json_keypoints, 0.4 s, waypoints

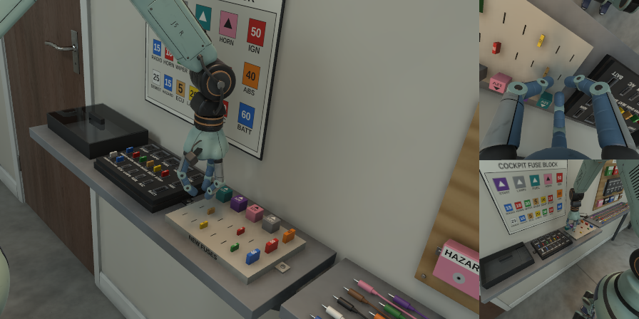R 401 -265 68, 0 0 -100, 27 96 0, 22, tips 0 -19 147, 16 9 146, -16 10 146. Base. Camera -297 -698 552, 80 40 -44, 49 -86 11
{"arm": {"points": [401.3, -266.0, 188.0, 395.5, -285.6, 67.9, 406.7, -245.4, 68.1], "thumb": [0.0, -18.8, 146.9], "index": [16.3, 9.0, 146.2], "middle": [-16.4, 9.8, 146.4]}, "base": [0.0, 0.0, 0.000]}

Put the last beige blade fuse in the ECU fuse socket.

{"arm": {"points": [398.7, -289.7, 177.4, 392.7, -310.1, 57.4, 404.1, -269.8, 57.3], "thumb": [0.0, -18.7, 146.9], "index": [16.7, 9.1, 146.3], "middle": [-16.5, 10.0, 146.3]}, "base": [0.0, -0.1, 0.000]}
